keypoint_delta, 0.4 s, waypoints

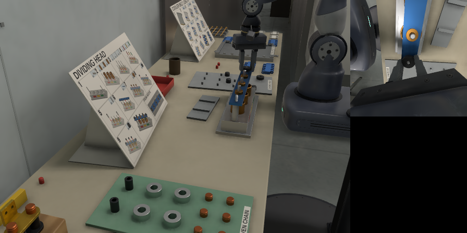R 262 421 1219, 0 100 0, -99 -1 -11, 30. Base. Camera 551, 0 46 89, 100 1 0

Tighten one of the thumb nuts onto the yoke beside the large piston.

R500500500480499465520500535 B500500500
